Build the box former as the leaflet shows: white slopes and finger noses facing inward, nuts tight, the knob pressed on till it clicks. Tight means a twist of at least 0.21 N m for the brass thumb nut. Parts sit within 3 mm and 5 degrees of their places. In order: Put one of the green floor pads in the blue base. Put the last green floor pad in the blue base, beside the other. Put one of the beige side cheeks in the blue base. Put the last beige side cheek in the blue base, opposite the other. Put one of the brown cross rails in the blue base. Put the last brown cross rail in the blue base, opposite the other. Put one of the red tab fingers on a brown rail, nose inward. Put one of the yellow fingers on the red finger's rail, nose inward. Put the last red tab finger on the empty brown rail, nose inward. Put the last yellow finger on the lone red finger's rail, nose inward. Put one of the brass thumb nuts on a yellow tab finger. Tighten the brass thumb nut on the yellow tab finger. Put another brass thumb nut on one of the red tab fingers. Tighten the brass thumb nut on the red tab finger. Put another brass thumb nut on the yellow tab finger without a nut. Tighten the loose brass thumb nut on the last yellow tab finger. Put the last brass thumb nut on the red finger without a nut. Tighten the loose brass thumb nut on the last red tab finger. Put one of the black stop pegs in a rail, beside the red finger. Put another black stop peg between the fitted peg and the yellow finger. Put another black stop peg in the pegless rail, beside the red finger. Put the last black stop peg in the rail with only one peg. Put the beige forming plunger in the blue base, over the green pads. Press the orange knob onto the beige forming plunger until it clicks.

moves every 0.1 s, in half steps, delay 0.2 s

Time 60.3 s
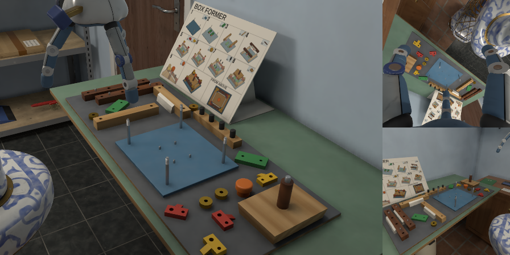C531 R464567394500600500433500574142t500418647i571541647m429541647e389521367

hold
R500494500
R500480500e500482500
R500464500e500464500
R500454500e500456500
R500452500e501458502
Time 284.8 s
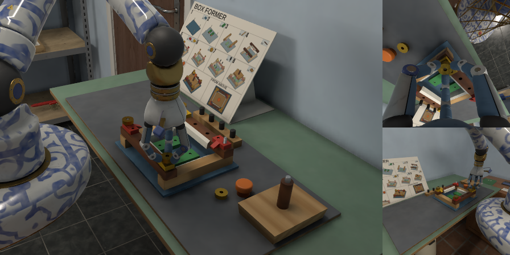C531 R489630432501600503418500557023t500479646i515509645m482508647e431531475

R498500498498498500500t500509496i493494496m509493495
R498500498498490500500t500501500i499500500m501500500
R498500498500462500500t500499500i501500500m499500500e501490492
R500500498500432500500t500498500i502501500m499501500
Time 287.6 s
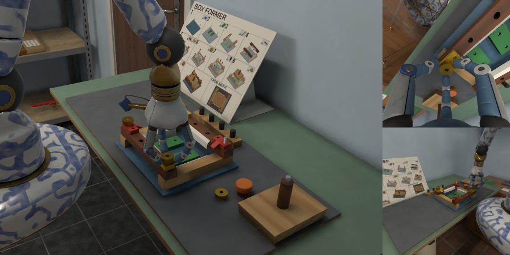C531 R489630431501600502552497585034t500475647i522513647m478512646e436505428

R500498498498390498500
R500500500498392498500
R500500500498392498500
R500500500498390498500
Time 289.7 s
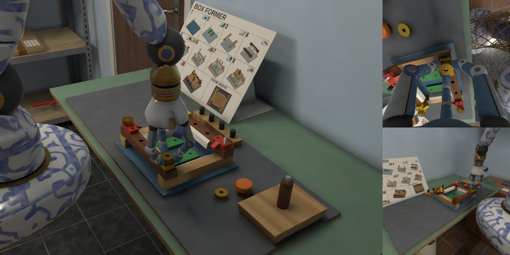C531 R489630431501600503404500528026t500479647i518509647m482511647e438504421

R498500500502610502500
R500498502502610502500
R500498502502610502500
R500500502502608504500
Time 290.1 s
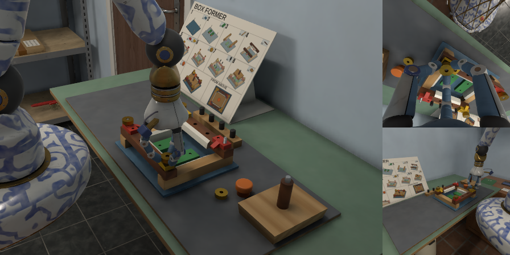C531 R489631431501600503451498587022t500481646i517508646m483511646e437504423

R500500502502610504500e498502524
R500498500502610502500
R500498500502608502500i479492488m518486488
R500500500502610502500
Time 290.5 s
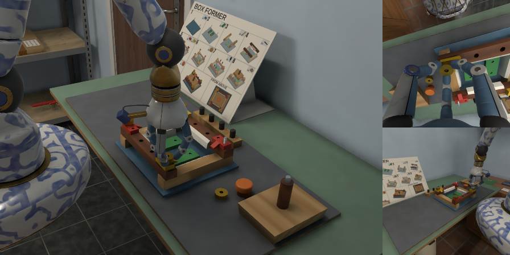C531 R489631431501600502540497591022t500481646i517508646m483511646e436505428

R500500500502608502500
R500500500502608502500
R500500500502610502500e495506530
R500500500502610502500i478493488m518485488
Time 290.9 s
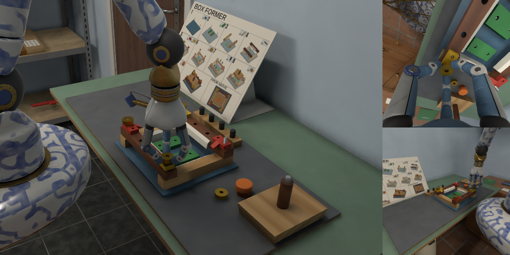C531 R489631431501600502595498532022t500481646i517508646m483511646e436505432

R500500498502610502500
R500500498502608502500
R500500498502608502500
R498500498502608502500e493514538
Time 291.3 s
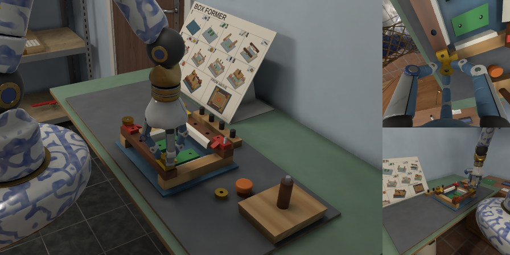C531 R489631431501600503592500462022t500481646i517509646m483510646e435507438

R498500498500610502500
R498500498500610502500
R498500496502610502500
R496500496502610502500
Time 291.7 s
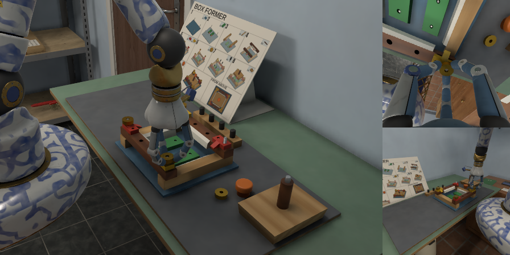C531 R489631432501600502535502406022t500481646i517509646m483510646e434510446

R496500498500610502500
R496500498500610504500
R496500498502608504500e497536554
R496500498502608502500
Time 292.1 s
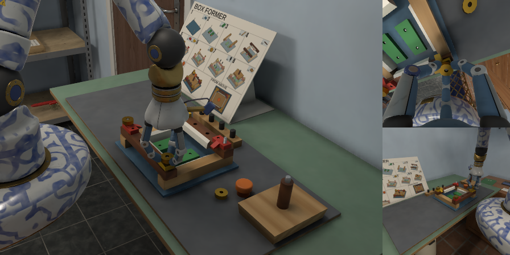C531 R490631431502600503455503411022t500481647i517509646m483509646e433514455

R494500497500610502500
R494500497500610504500
R496500500502610504500
R496500500502606504500i480494490
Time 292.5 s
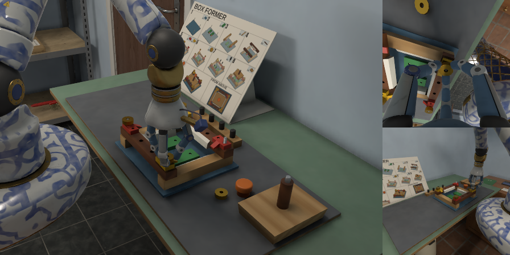C531 R490631431502600503402502483022t500481647i516509646m482509646e432524468

R496500500500598504500
R496500500500584502500
R496500500500548502500
R498500500502516502500
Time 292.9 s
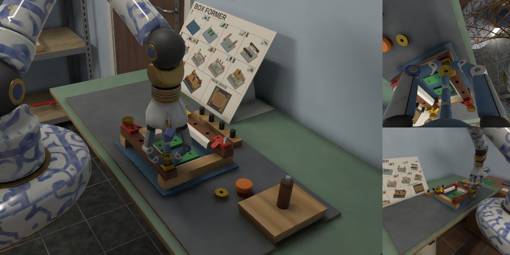C531 R490631431502600502411500546022t500481647i516509646m482509646e432530474

hold
hold
Rt500509496i490496495m511493495
R498498500500492500500t500500501i500499500m501500500
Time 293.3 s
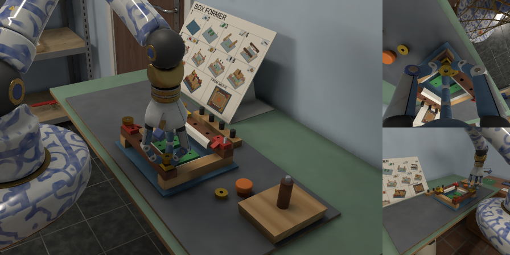C531 R489631431501600503419500558022t500481647i515509646m482509646e432533476

R498500500500464500500t500499500i501500500m499500500
R498500500498432500500t500499500i501501500m499501500e499480484
R498500500498408498500t500499499i502501500m499502500
R498500500498396498500t500498499m499502499
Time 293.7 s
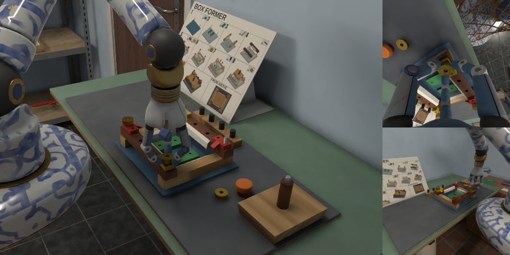C531 R489631431501600503409500542026t500478648i517510646m479509647e432531475

R500500500500392498500t500496499i503502499m498502499
R500500500500390498500m499501499e501464460
R500498500498390498500i502501500m499500500
R500498500498390498500i502501501m500500501
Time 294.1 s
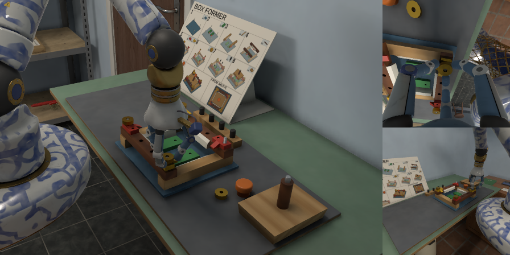C531 R489631431501600503410502457032t500475646i519512646m478511646e432522465

R500500500500390498500m500501501
R500500500500390498500t500501500i501500500
R500498500498390496500i501500500
R500498500498392496500
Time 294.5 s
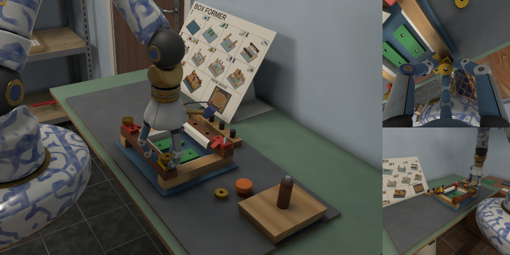C531 R489631431501600503461503408034t500474646i521513646m478512647e433516457

R500500500498392498500e505480460
R502500500500390498500
R502498502500390498500
R500498500498392498500
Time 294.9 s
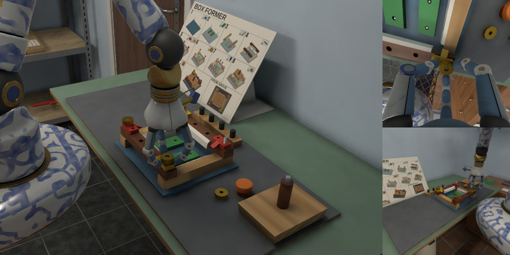C531 R489631431501600503550502414034t500475646i521512646m478512647e434509445

R500500500498392498500
R500500500498390498500
R502498500500390498500e504494474
R500498500498390498500
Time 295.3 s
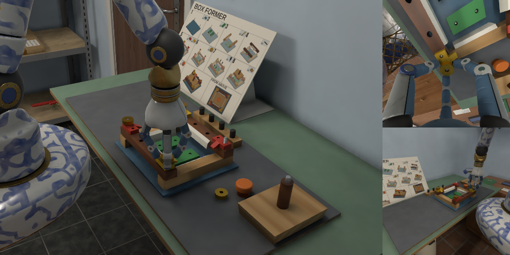C531 R489631431501600502595500468034t500475646i521512646m478512647e435507438

R500500500498392498500
R500500500498392498500
R502500500498392498500
R500500500498392498500
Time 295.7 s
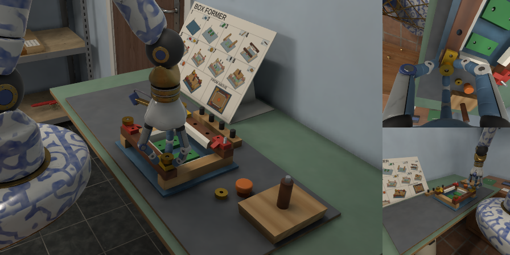C531 R489631431501600502582497557034t500475646i522512646m478512647e436505431

R500498500498392498500
R500498500498390498500
R500500500498390498500
R500500500498392498500
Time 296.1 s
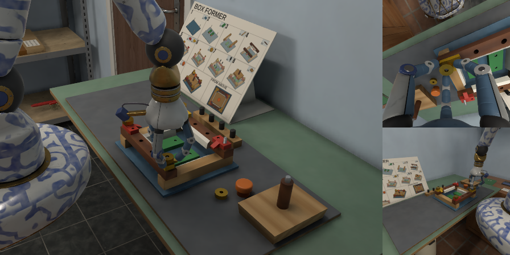C531 R489631431501600502514497599034t500475646i522512646m478512647e437505426

R500500500498392498500
R500500500498390498500e503500492
R500500500498390498500
R500500502498392498500
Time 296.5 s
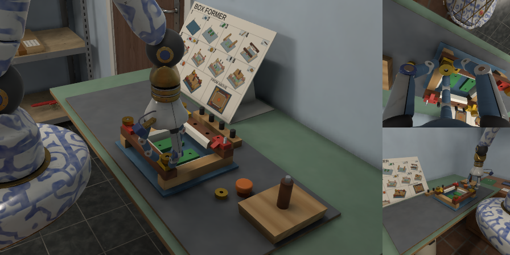C531 R489631431501600502446499584034t500475646i522512646m478512647e437504424

R500498500498404498500
R500498500500420498500
R500500500500452500500
R500500500500484500500
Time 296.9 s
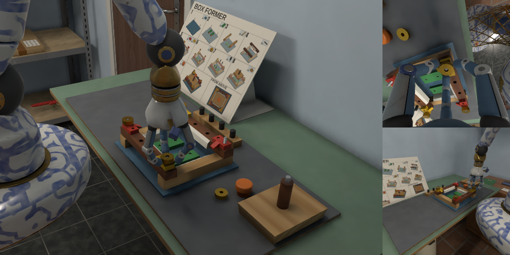C531 R489631431501600502403501523034t500475646i522512646m478512647e438504421

R500500500
hold
Rt500502500i498499500m503498499
Rt500504500i496498500m505497499
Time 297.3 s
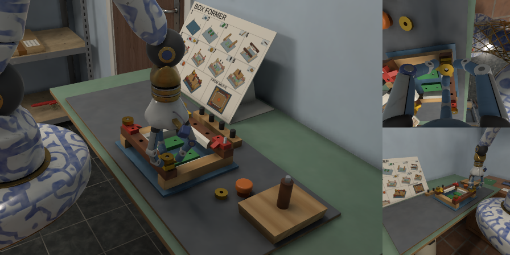C531 R489631431501600503400501509034t500475646i522512646m478512647e438504420

R500498500500502500500t500504500m505498500
Rt500504500i496498500m504498500
R500500500500508500500t500504500i501500500m501500500
R500500500500536500500t500501500i499499500
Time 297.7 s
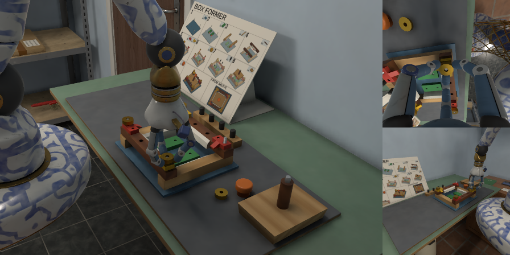C531 R489631431501600503400501510027t500479646i519511647m482510647e438504420

R500500500500568502500t500505498i491495496m509495496
R500500500502590502500t500511494i483491491m516489491
R500500500502604502500t500516492i480489489m521486488
R500500500502610502500
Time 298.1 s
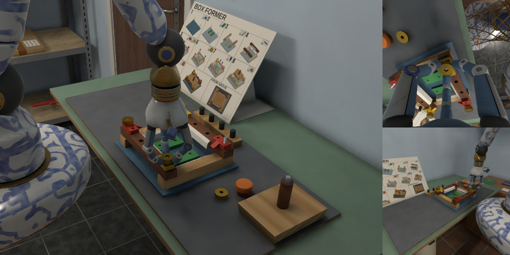C531 R489631431501600503414500552024t500480646i517510646m483511646e438504422

R500498498502610502500m519487489
R498498498502610502500e496502522
R498500498502610502500
R498500500502608504500
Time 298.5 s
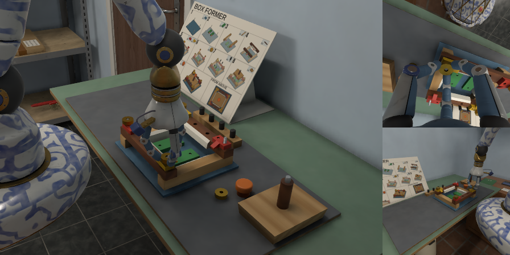C531 R489631431501600503470498595023t500481646i517510646m484511646e437504424

R498498500502610504500
R498500500502608502500i483489490m519486488
R498500500502608502500
R498500500502610504500
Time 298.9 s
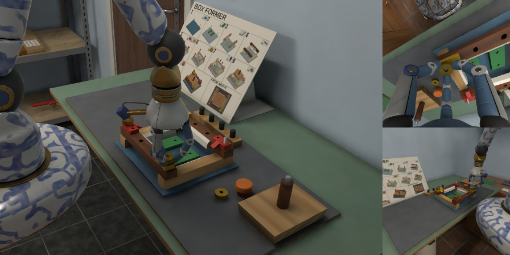C531 R489631431501600502558497581023t500481646i516510646m484511646e437505429

R498500500502610504500
R498500500502610502500e494506528
R498500500502610502500m518485488
R498500500502610502500
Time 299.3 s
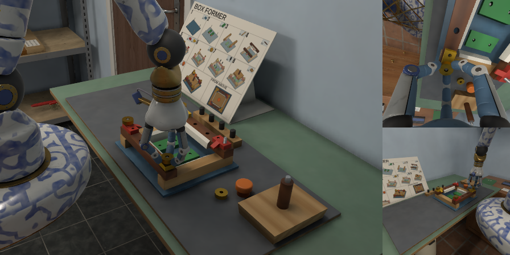C531 R489631431501600502597499523023t500481646i517510646m484510646e436506433

R498500500502608502500
R498500500502610502500
R498500502502608502500e492514542
R498500500502610502500
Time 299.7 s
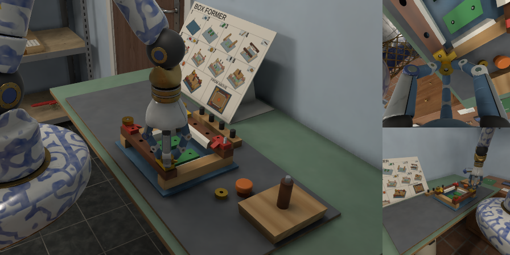C531 R489631431501600502583500444022t500480646i517509646m484510646e435507439

R498500500502610502500
R498500500502610502500
R498500500500610502500m517486490
R500500500500608502500
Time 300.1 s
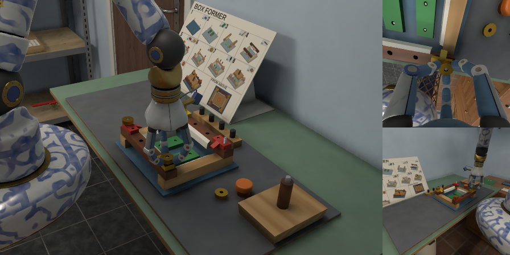C531 R489631431501600503504503400023t500480646i517509646m484509646e434512450

R500500500502608502500
R500500500502610502500e497536554
R500500500500610502500
R500500500500610502500
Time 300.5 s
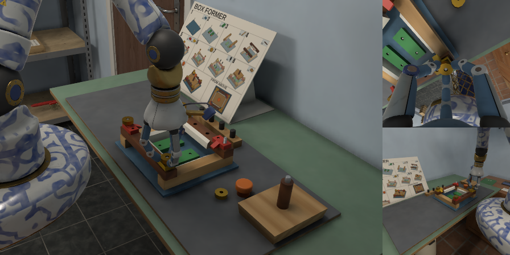C531 R489631431501600503438503422023t500480646i517509646m484509646e433516458

R500500498502610502500
R500500498502608502500
R498500498500606502500
R498500498500598502500
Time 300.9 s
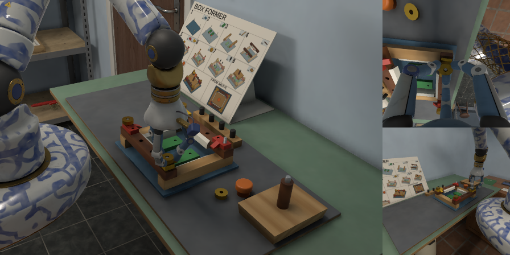C531 R489631432501600503400502493023t500480646i516509646m483509646e432524469

R500500498502582502500i485490491m518486488
R500500496502548502500
R498500496500518502500
hold
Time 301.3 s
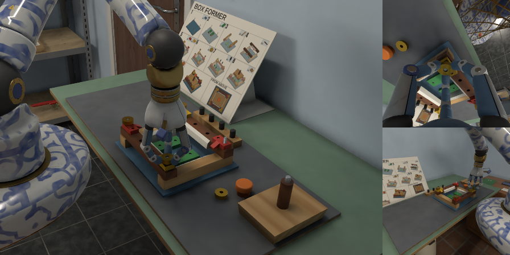C531 R489631432502600503418500558023t500480646i516510646m482508646e432532476

hold
R498498496500496500500t500513494i489492494m515490492
R498500496500490500500t500504498i496497498m505496497
R498500496498462500500t500499500i501500500m499500500e501492492
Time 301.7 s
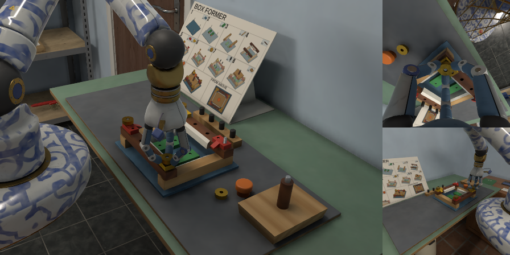C531 R489631432502600503419500559023t500480646i515510646m482508647e432532476

R500500498498430500500t500498500m499500500
R500500498498408500500t500498500i503500500m500501500
R500500500500396498500t500498500i503500500m499502500
R500500500500392498500t500498500i503501500m499502500e499462462
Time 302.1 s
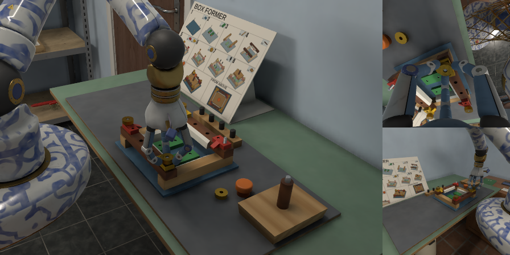C531 R489631431501600502401500517027t500477646i517511646m480509647e432528472

R498498500498390498500t500498500i502501500
R500498500498390498500t500499500i502501500m498502500
R500500500500390498500i502501501
R500500500500392498500m499502500e504466454
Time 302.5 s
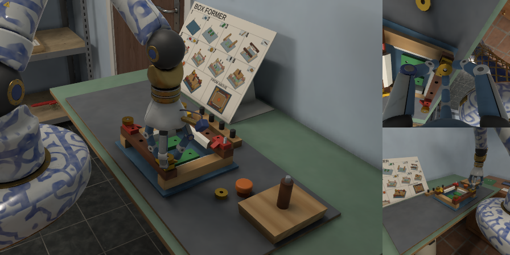C531 R489631431501600502415502448031t500475646i519512646m479510647e432522466

R500498500500392496500i502501501
R500500500498390496500
R500500500498390498500
R502498502498392498500e506480458
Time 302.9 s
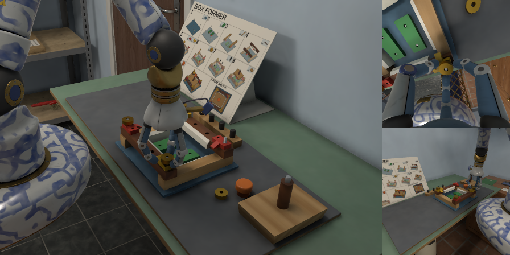C531 R489631431501600503491503400034t500475646i521513647m478513647e433513452

R502498500500392498500
R500500500500392498500
R500500500500392498500
R500498500498390498500
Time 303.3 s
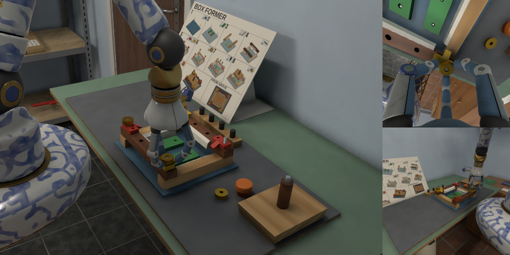C531 R489631431501600503567501425035t500475646i522513647m478513647e435508443

R500498500498390498500e502492472
R500500500498392498500
R500500500498390498500
R502498500500392498500
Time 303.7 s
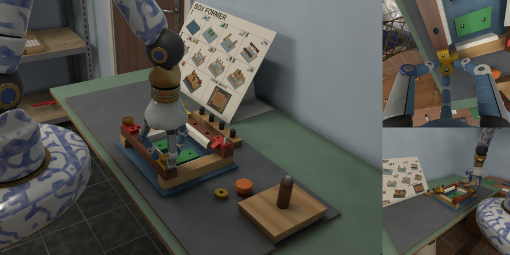C531 R489631431501600502600499499035t500475646i522513647m478513647e436506436

R502500500500390498500
R500500500498390498500
R498500500498390498500
R500498500498390498500
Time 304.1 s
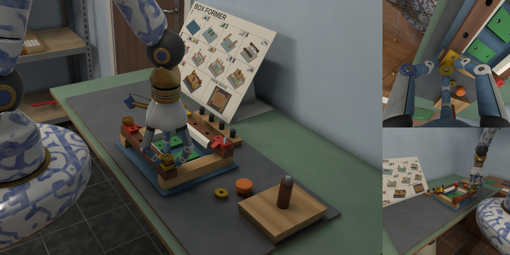C531 R489631431501600503576497565035t500475646i522513647m478513647e437505431

R502498500498392498500e501498488
R500500500498392498500
R500500502498390498500
R500500500498390498500
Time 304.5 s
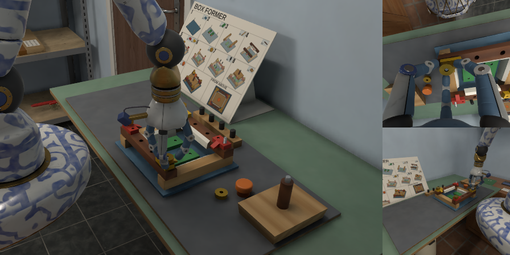C531 R489631431501600502494498600035t500475646i522513647m478513647e437505426

R500500500498392498500
R500500500498392498500
R500500500498392498500
R500500500500402498500
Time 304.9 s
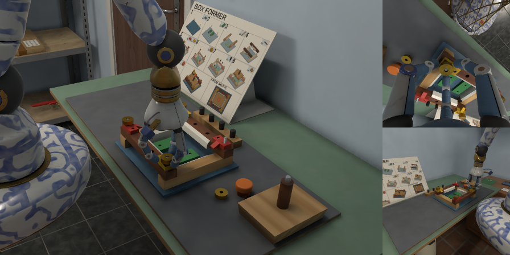C531 R489631431501600502429499571035t500475646i522513647m478513647e438505423

R500498500500418498500
R500498500500452498500
R500500500500484500500
R500500500500498500500
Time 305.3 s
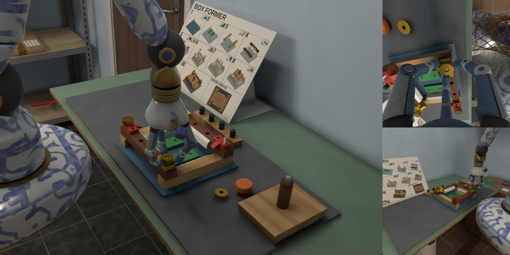C531 R489631431501600503400501510035t500475646i522513647m478513647e439504420

hold
Rt500502500i497498500m503498500
Rt500505500i495497500m505497500
R500500498500502500500m505497500
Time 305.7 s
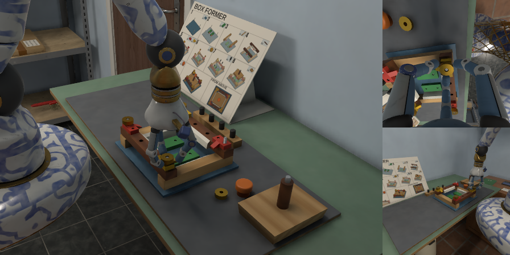C531 R489631431501600503400501509034t500475646i521513647m478512647e439504420

R498500498500504500500t500505500i495497499m506497499
R498500500500510500500t500499500i500499499m503499499
R500500500500536502500t500506497i492495496m509496496
R500500500502566502500t500513494i485492492m516491492
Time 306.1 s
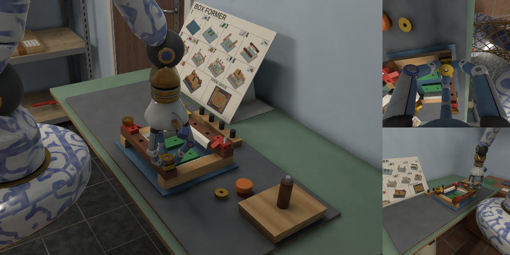C531 R489631431501600503401501511026t500479647i518510647m482510647e438504420

R500500500502590502500t500518492i479489489m520487488e496500518
R500498500502604502500t500516493i479491489m519486488
R500498500502608502500t500515493
R500498500502608502500i479492489
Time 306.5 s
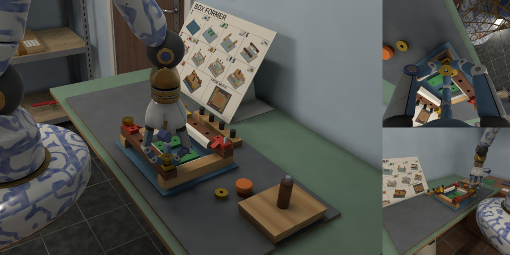C531 R489632431501600503420499561022t500481646i517508646m484511647e438504422

R500498500502610504500i479492489m519485488
R500498500502610504500
R500498500502608502500
R500500500502610502500
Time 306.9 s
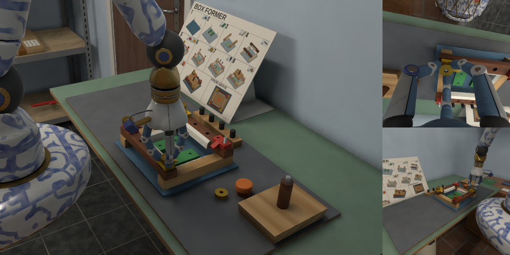C531 R489632431501600503490497599022t500481646i517508646m484511647e438505425

R500500500502610502500e496504526
R500498498502610504500i479493489m519485488
R500498498502608504500
R500500498502608502500
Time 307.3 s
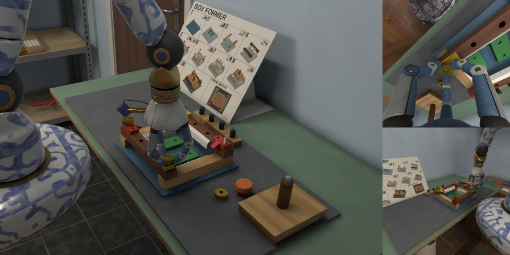C531 R489632431501600503566497575022t500481646i517508646m483510647e437505429

R500500498502608502500
R498500498502610502500
R498500498502610502500m518484488e493508534
R498500498502608504500
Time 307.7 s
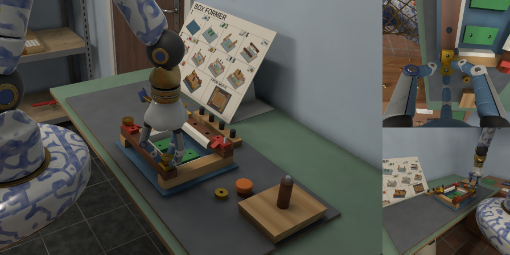C531 R489632431501600503600499502022t500481646i517509646m484510647e436506434

R498500498502610504500
R498500496500610502500i478494489
R496500498500610502500
R496500498502608502500
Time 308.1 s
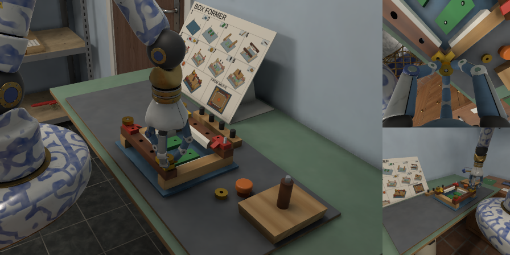C531 R489632431501600503570501428022t500481646i517509646m483510646e435508442

R496500496502608502500
R494500497502610504500e494526552
R494500497502610504500
R494500497500610502500
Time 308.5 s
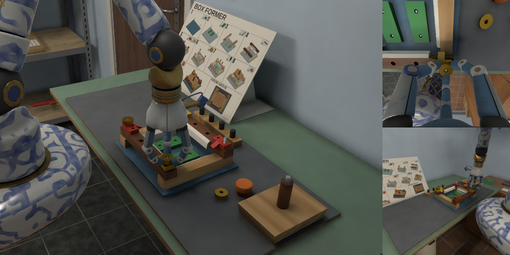C531 R490632431501600503496503400022t500480646i516509646m483509646e434512450

R494500497500610502500
R496500500502610504500
R496500500502610504500
R496500500500610502500
